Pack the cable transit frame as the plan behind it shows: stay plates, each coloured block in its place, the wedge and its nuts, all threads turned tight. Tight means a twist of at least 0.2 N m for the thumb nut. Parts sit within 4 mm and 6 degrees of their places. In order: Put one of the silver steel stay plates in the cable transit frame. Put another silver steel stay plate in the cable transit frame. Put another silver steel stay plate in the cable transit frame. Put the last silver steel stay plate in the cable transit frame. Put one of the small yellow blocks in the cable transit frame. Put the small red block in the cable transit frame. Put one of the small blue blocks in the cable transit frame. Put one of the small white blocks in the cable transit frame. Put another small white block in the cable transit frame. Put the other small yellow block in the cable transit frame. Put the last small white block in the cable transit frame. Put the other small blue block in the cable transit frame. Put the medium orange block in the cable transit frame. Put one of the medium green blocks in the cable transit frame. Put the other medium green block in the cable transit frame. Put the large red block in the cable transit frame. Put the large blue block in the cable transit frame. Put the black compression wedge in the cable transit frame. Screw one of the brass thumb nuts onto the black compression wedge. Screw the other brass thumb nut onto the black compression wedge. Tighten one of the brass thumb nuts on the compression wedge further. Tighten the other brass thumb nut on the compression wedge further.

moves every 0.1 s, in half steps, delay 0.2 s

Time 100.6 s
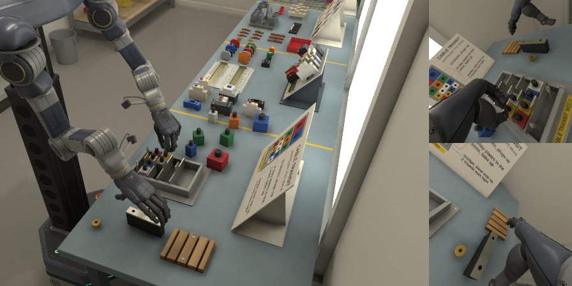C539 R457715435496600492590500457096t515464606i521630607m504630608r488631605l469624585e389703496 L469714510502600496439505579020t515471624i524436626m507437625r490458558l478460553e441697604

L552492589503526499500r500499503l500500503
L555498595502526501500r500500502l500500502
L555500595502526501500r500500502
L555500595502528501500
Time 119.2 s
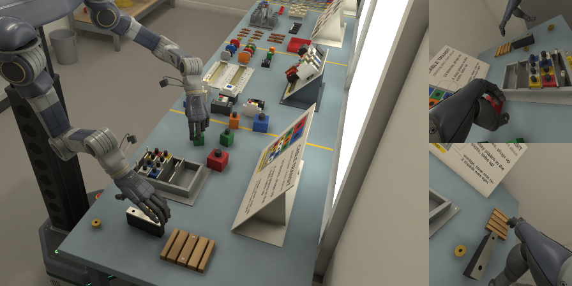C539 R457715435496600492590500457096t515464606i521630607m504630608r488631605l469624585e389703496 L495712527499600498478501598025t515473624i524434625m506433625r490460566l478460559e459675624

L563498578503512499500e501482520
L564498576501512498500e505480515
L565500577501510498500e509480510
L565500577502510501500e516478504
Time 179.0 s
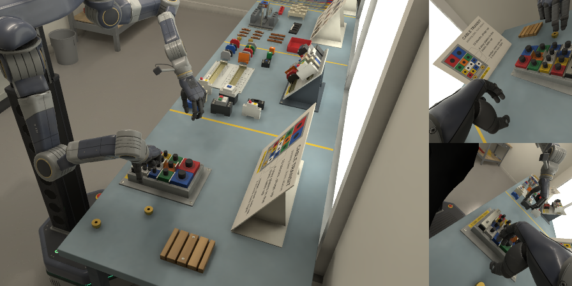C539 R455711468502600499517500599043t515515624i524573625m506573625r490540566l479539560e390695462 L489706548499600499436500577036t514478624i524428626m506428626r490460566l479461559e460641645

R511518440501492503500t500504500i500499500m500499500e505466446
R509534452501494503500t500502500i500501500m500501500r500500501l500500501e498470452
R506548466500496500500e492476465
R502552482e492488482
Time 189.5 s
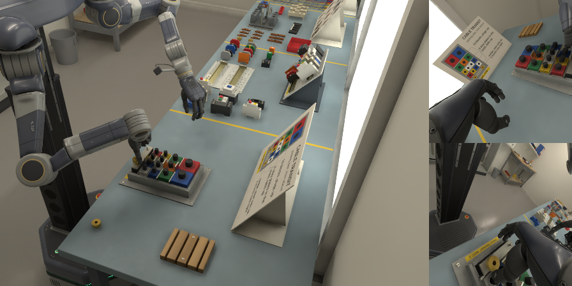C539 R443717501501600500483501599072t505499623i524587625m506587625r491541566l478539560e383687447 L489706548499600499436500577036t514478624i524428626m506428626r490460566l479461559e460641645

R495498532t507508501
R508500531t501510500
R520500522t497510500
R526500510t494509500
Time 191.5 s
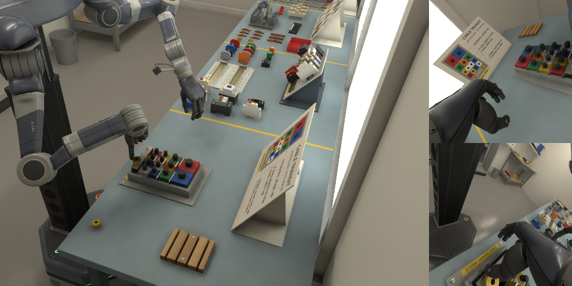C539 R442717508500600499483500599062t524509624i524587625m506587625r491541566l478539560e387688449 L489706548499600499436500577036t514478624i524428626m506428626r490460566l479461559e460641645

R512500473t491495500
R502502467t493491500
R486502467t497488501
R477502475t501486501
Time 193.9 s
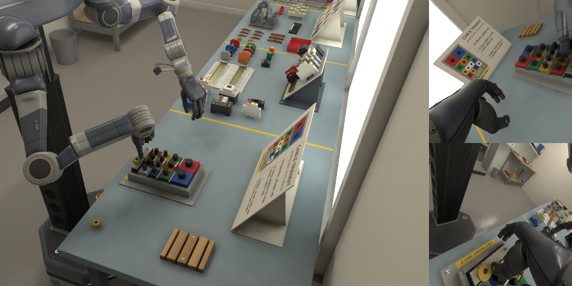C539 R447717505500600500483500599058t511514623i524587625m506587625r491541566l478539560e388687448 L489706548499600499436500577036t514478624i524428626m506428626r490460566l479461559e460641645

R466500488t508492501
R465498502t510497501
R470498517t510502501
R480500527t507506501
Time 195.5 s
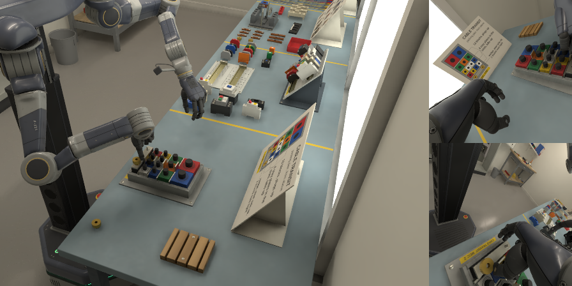C539 R446717502501600500483500599059t505513623i524587625m506587625r491541566l478539560e386687447 L490707548499600499436500577036t514478624i524428626m506428626r490460566l479461559e460642645

Rt513495501
Rt510501501
R497498501t507503500
Rt504505500
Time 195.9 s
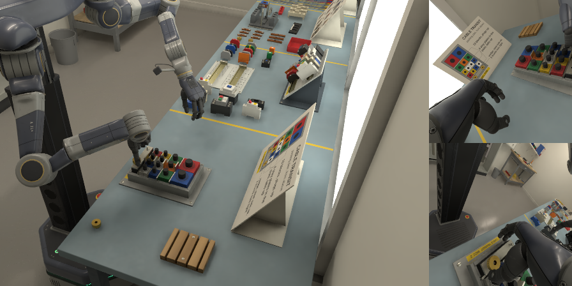C539 R444717500500600500483500599072t514499624i524587625m506587625r491541566l478539560e385687447 L489706548499600499436500577036t514478624i524428626m506428626r490460566l479461559e460641645

R496490499t498501500i500493500m500492500
R494470493t496501501i500488500m500488500
R486462474i500488500m500488500
R476474438t498508501i500501500m500501500e468480471
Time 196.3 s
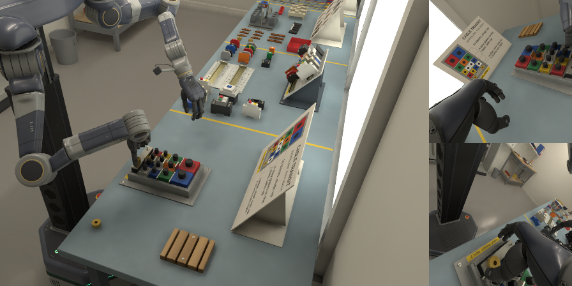C539 R443715500500600500483500599067t518501624i524583625m506583625r491541566l478539560e385687446 L489706548499600499436500577036t514478624i524428626m506428626r490460566l479461559e460641645

R466490411t500514500i500502500m500502500r499500498l501500498e446468457
R461498403t500504500i500498500m500498500r499500500l501500500e438456449
R460500400t500507499e439448452
R462500401t499501500i500499500m500499500r500500501l500500501e442448460
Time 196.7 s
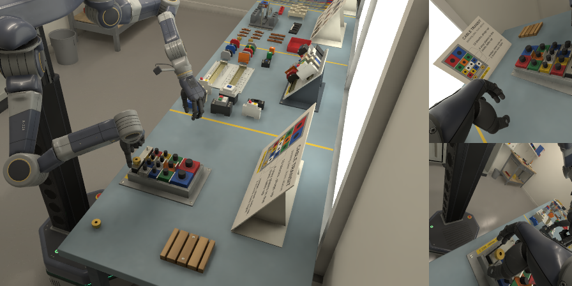C539 R438711486501600500483500599053t516510625i524579626m506579625r490541565l479539559e375680438 L489706548499600499436500577036t514478624i524428626m506428626r490460566l479461559e460641645

R460500405t500507499i500499499m500499499r500500499l500500499e447450466
R460500405t500502500i500499500m500499500r501500500l500499500e452448470
R463500403t500505500i500498500l500500501e458446474
R463502403t500505500r500500501l500500501e465446479
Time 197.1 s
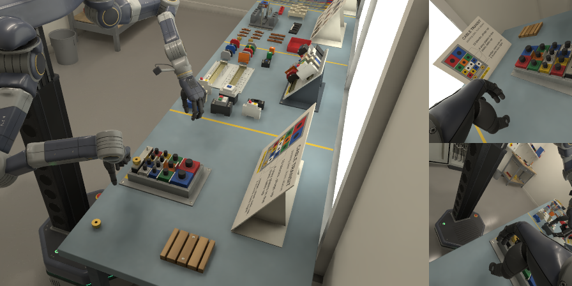C539 R428711461501600500483500599045t515515624i524574625m506574625r490540565l479539559e362669430 L489706548499600499436500577036t514478624i524428626m506428626r490460566l479461559e460642645

R464518412t500503500i500499500m500499500e472468490
R471546428t500507499i500496499m500496499r499500498l500500498e485496501
R480564450t500501500i500499500m500499500r499500500l501500500e495512507
R491562478t500501500i500501500m501501500r500500501e504518508
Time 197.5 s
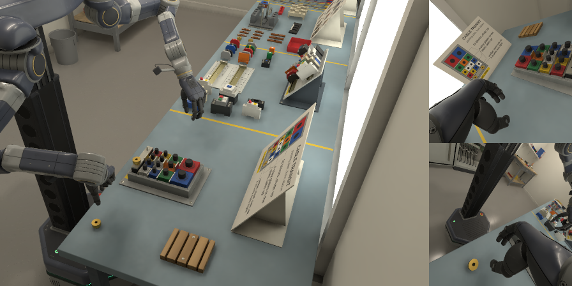C539 R422714444500600500483500599040t515519624i524573625m506573625r490540566l478539560e355662428 L489706548499600499436500577036t514478624i524428626m506428626r490460566l479461559e460642645

R498544495r500500501l500500501e506514507
R499520502m500501500
hold
hold
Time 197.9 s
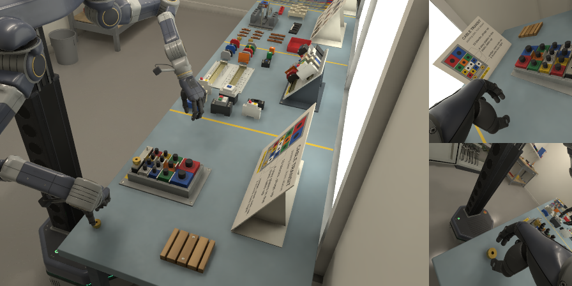C539 R420726439500600500483500599038t515521624i524573625m507573625r490540566l479539560e356665430 L489706547499600499436500577036t514478624i524428626m506428626r490460566l479461559e460641645

hold
R499516502t500505500i500496500m500495500
R501534504
R501536504i500496500m500495500
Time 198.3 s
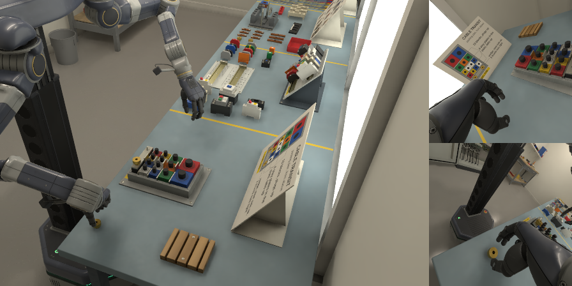C539 R420726439500600500483500599038t515521624i524573625m506573625r490540566l478539560e356666430 L489706548499600499436500577036t514478624i524428626m506428626r490460566l479461559e460641645

R499528502t500504500i500496500m500495500
R497514501t500504500i500496500m500495500
R497504501i500496500m500495500
Rt499499500i500496500m500498500
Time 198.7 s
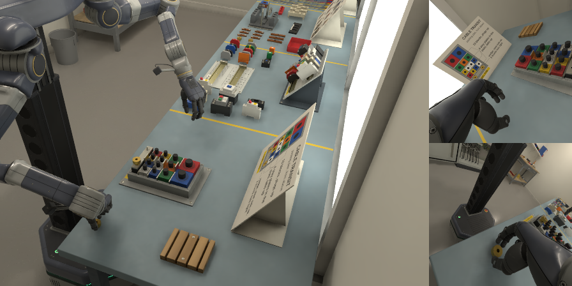C539 R420734439500600500483500599026t516526624i524568625m506566625r490540566l478539560e357668431 L489706548499600499436500577036t514478624i524428626m506428626r490460566l479461559e460641645

Ri500496500m500501500
Ri500496500m500501500
Ri500495500
R500494500t500504499i500499499m500498499
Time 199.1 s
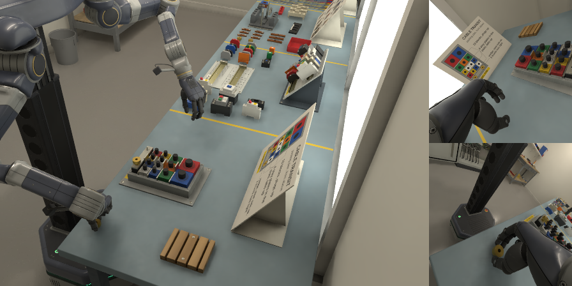C539 R420734439500600500483500599023t515526624i524563625m506565626r490540566l478539560e357668431 L489706548499600499436500577036t514478624i524428626m506428626r490460566l479461559e460641645

R499476502t501508499i500499499m500496499r500500498l501500498
R499454502t501506499i499500499m500497499r500500497
R499428504t501505499i499498499l501500497e493470485
R502410511t501505499i499497499m500497499r500500497e494464481
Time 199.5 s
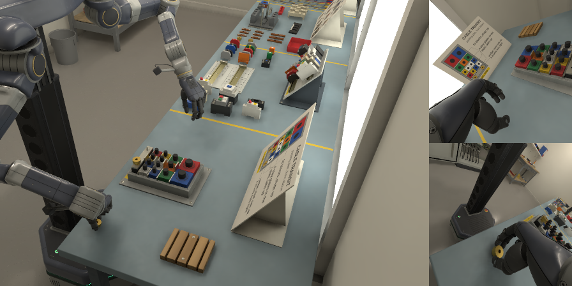C539 R420730439500600500483500599021t515527624i524562625m506564625r490540565l479539559e356667431 L489706547499600499436500577036t514478624i524428626m506428626r490460566l479461559e460641645

R511416534t501506499m500496499r500500497l501500497e503476486
R523436560t500508498i500496499e516490491
R533464578t500509498r500500497l501501498e529502496
R537486590t500510498i499495499m500495498l500500498e537512499
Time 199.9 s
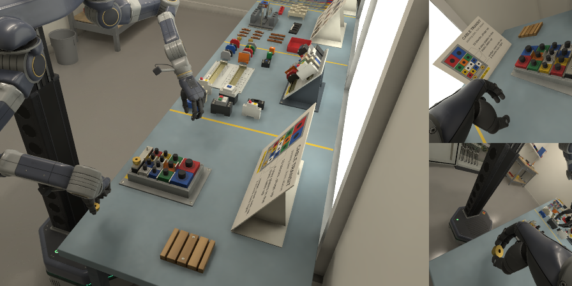C539 R422713444500600499483501599021t515527624i523562625m506564625r490540561l479539556e357662428 L489706548499600499436500577036t514478624i524428626m506428626r490460566l479461559e460641645

R538498595r500501497l500500498e544518501
R537500592l500501498e548520503
R537500592r500501498e554518505
R538498593e559516507
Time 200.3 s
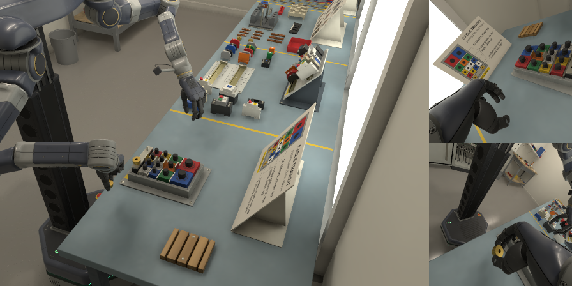C539 R431710463500600499483501599020t515528624i523562625m506564625r490540558l479539553e366665428 L489706548499600499436500577036t514478624i524428626m506428626r490460566l479461559e460641645

R538498593r500501499l500501499e565514509
R538500593e568514512
R537500592e571510515
R537498592r500501499e574508519
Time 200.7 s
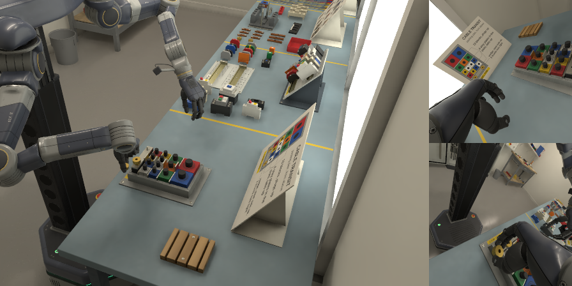C539 R440710484500600499483501599020t515528624i523562625m506564625r490541557l478541552e381668430 L489706548499600499436500577036t514478624i524428626m506428626r490460566l479461559e460641645

R537498592e577506524
R536500588e574504529
R527506567e556504527
R518510543
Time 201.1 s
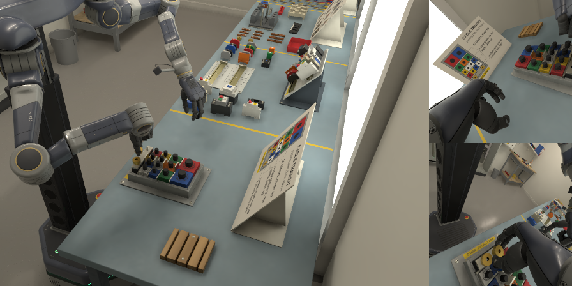C539 R448710504500600499483501599020t515528624i523562625m506564625r490542556l478541551e398669435 L489706548499600499436500577036t514478624i524428626m506428626r490460566l479461559e460641645

R508508520
hold
R496498499
hold
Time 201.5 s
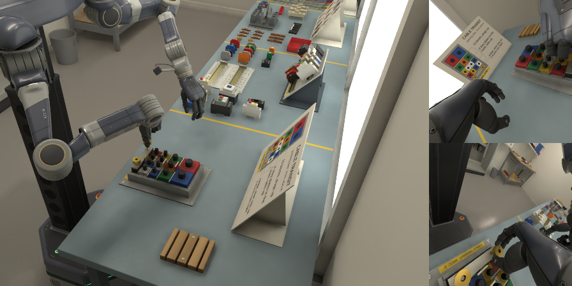C539 R452712512500600499483501599020t515528624i523562625m506564625r490542556l478541551e402670438 L489706548499600499436500577036t514478624i524428626m506428626r490460566l479461559e460641645

hold
hold
R497500501502500494500
R496500501503500491500
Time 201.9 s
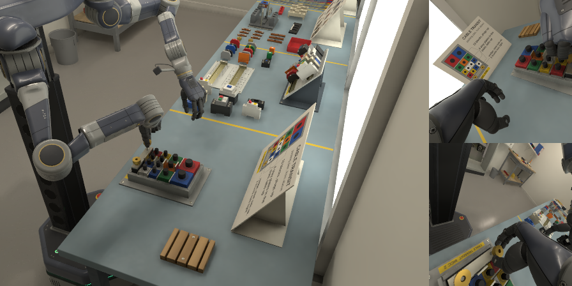C539 R452712512500600500483500599020t515528624i523562625m506564625r490542556l478541551e402670438 L489706548499600499436500577036t514478624i524428626m506428626r490460566l479461559e460641645

R494500500502500488500
R494500500503500486500
R496500499504500489500
R496500501504500489500
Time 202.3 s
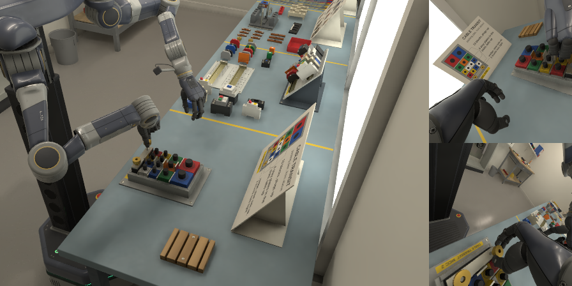C539 R452712512509600502483500599020t515528624i523562625m506564625r490542556l478541551e398672437 L489706548499600499436500577036t514478624i524428626m506428626r490460566l479461559e460641645

R496500501504500489500
R496500501502500490500
R496498501500500494500
hold
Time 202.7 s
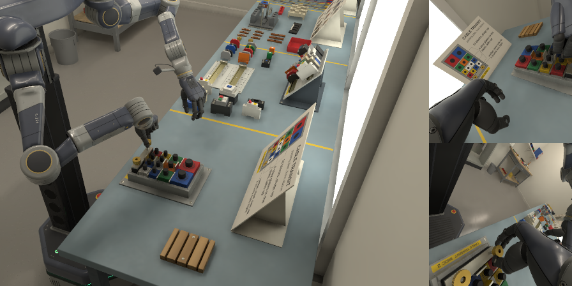C539 R451712512517599504483498599020t515528624i523562625m506564625r490542556l478541551e393674437 L489706548499600499436500577036t514478624i524428626m506428626r490460566l479461559e460641645

R498500499
hold
hold
hold
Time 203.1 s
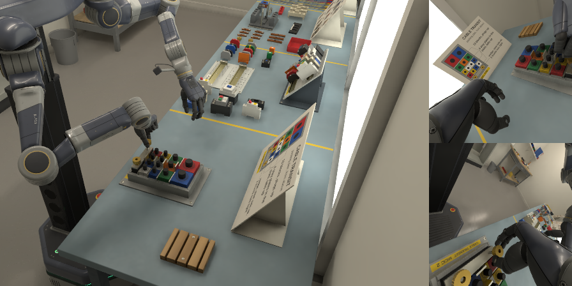C539 R451712512517598504483499599020t515528624i523562625m506564625r490542556l478541551e392674437 L489706548499600499436500577036t514478624i524428626m506428626r490460566l479461559e460641645

hold
R498500499
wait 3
R496502501501500498500
R496504501
R498508499501500498500
R500510500
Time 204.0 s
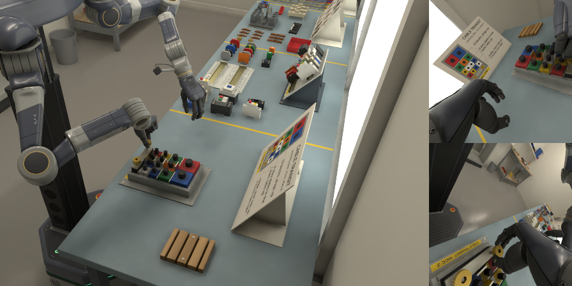C539 R451713513518598505483499599020t515528624i523562625m506564625r490542556l478541551e392675437 L489706548499600499436500577036t514478624i524428626m506428626r490460566l479461559e460641645

R498512499
R498512499
R497508501
hold
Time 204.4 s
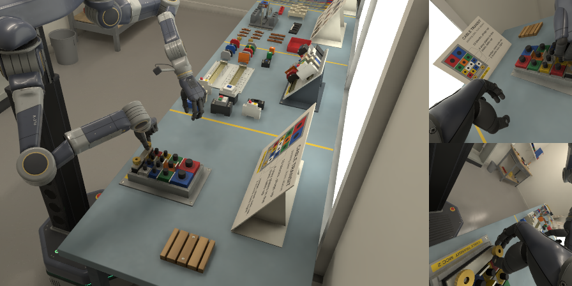C539 R451716512519598505483498599020t515528624i523562625m506563625r490542556l478541551e391676437 L489706548499600499436500577036t514478624i524428626m506428626r490460566l479461559e460641645

Rt501511497i500497499r499501499
hold
R498498499
hold
R497500501
hold
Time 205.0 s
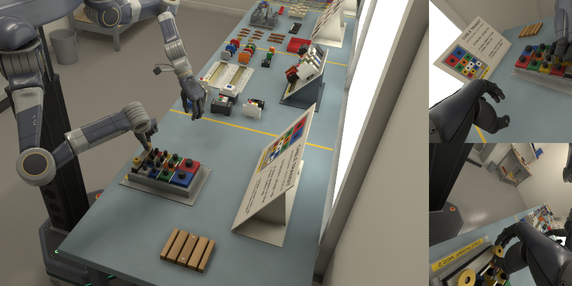C539 R451716512519598505483498599020t515528624i524562625m506564625r490543556l478541551e390676437 L489706548499600499436500577036t514478624i524428626m506428626r490460566l479461559e460641645

R498498499
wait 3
R497500501t501509498
R497502501t500504499i500498500m500497499
R499502502500502500500t500499500i500501500m500501500
R499502502t500499500i500502500m500502500
Rt500498500i500503500m500503500
R498500506499500502500t500497500i500504500m500504500
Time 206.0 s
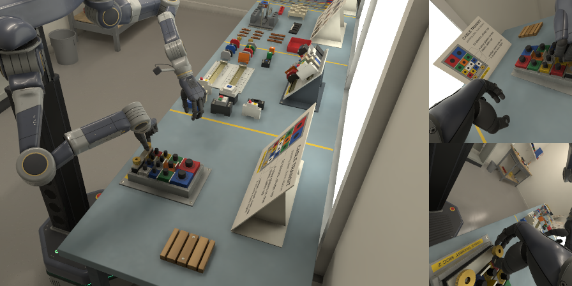C539 R451716512519598505484498599022t515526624i524563625m506564625r490543556l478541551e390676438 L489706548499600499436500577036t514478624i524428626m506428626r490460566l479461559e460641645

R497500508498498506500t500492500i500510500m500509500r500498502l500499502
R498498510497498508500t500482499i500517500m500516500r500499504l501497503
R498498510497500509500t501479499i500519500m500518500r501497504l501498505
R498498510498500510500t500488500r500499506
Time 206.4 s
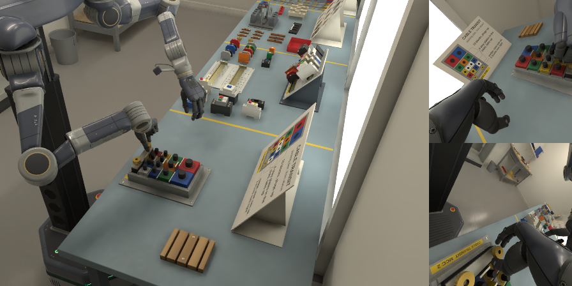C539 R451716514515599504483499599042t515517624i524574625m506574625r490542558l478540553e393675438 L489706548499600499436500577036t514478624i524428626m506428626r490460566l479461559e460641645

R498498512498500510500t500497500r500499503
R498500512497500509500r500500502l500500502
R498500512496500511500r500500502
R498498512498500510500l500500502
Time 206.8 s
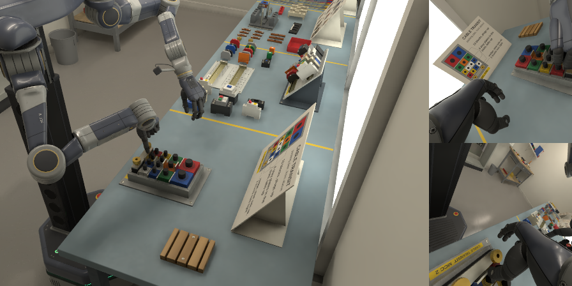C539 R451716516508600502483499599066t515505624i524586625m506587625r490540562l479539557e399674439 L489706548499600499436500577036t514478624i524428626m506428626r490460566l479461559e460641645

R498498510499500508500r500500502
R497498508500500506500r500500502l501500502
Rt500503500
R497500501t500505501
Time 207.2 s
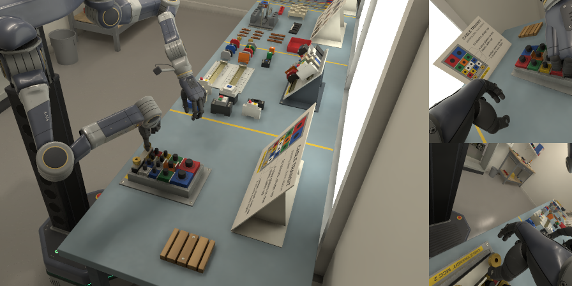C539 R451716518501600500483500599068t515504624i524587625m506587625r490540565l478539559e403673441 L489706548499600499436500577036t514478624i524428626m506428626r490460566l479461559e460641645

hold
R495500502t500506501
R486500508t500507500
R476500514
R475500523500500500500t502509500
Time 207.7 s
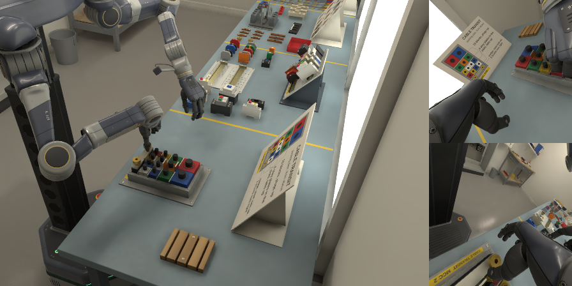C539 R450716518500600500483500599069t514503624i524587625m506587625r490540566l479539560e403674441 L489706548499600499436500577036t514478624i524428626m506428626r490460566l479461559e460641645

R480500531t503512501
R494498534t500514500
R510498531t497513500
R523500519
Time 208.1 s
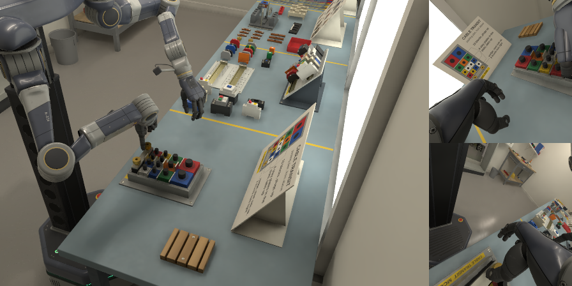C539 R446716522500600500484500599067t519505624i524587625m506587625r490540566l479539560e403675442 L489706547500600499436500577036t514478624i524428626m506428626r490460566l479461559e460641645

R528500506t497500500e525490507
R524500494t499494500e516488502
R517500483t499493500
R508500473t500491500
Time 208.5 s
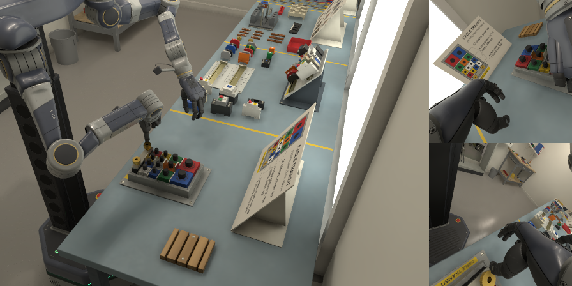C539 R451716526500600500483500599057t515514624i524587625m506587625r490540566l479539560e408673444 L490707548499600499436500577036t514478624i524428626m506428626r490460566l479461559e460641645

R499500468t501489500
R486500469t503487500
R475500476t506487500
R466500490t509491500
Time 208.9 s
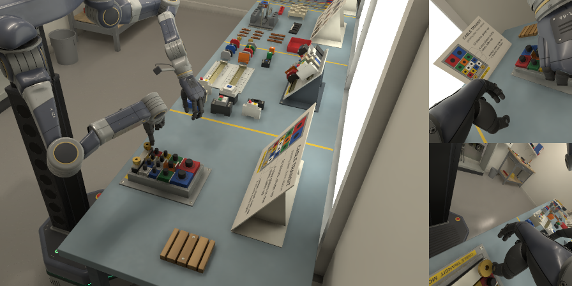C539 R454716522500600500483500599060t509512624i524587625m506587625r490540566l479539560e406673443 L489707548499600499436500577036t514478624i524428626m506428626r490460566l479461559e460641645

R464500504t510497500
R470500519t507501500
R482500525t504504500
R499500527t501505501
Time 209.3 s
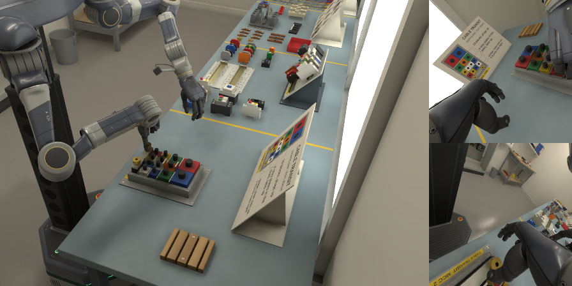C539 R447716521500600500483500599072t518499624i524587625m506587625r490540566l479539560e402675441 L489706547500600499436500577036t514478624i524428626m506428626r490460566l479461559e460641645

R510500525t498506501
R519498518t496506501
R527498508t493506500e525490507
R530500494t491503500e519488501
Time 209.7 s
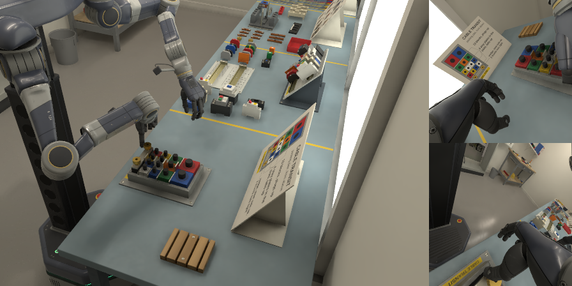C539 R448716526499600500484500599066t525505624i524587625m506587625r490540566l479539560e406675444 L489706548499600499436500577036t514478624i524428626m506428626r490460566l479461559e460641645

R526502482t489499500
R515502469t488494500
R503502463t491490500
R487502465t496487499
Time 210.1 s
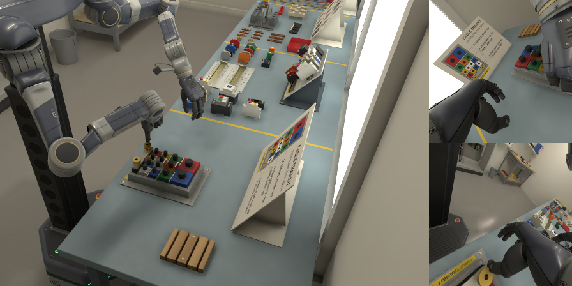C539 R453716525500600500484500599055t516517624i524587625m506587625r490540566l479539560e408673444 L489706548499600499436500577036t514478624i524428626m506428626r490460566l479461559e460641645

R475500476t501487499
R467500490t506491500
R465500502t509496501
R470500517t510501501
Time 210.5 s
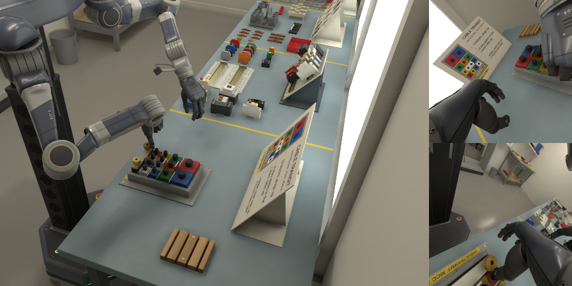C539 R451717519500600500483500599069t505503623i524587625m506587625r490540566l479539560e403674441 L490706548499600499436500577036t514478624i524428626m506428626r490460566l479461559e460641645

R480498527t510505501
R495498532t506508501
R508500531t501509500
R520500520t497510500
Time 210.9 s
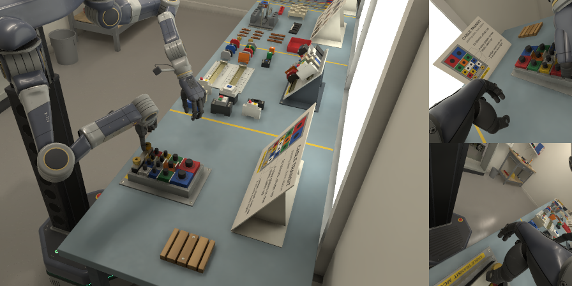C539 R446717522500600500483500599073t519498624i524587625m506587625r490540566l479539560e403675443 L489706547500600499436500577036t514478624i524428626m506428626r490460566l479461559e460641645

R529500508t494509500
R530500494t491505500e518488502
R524500481t490500500
R513500471t490495500
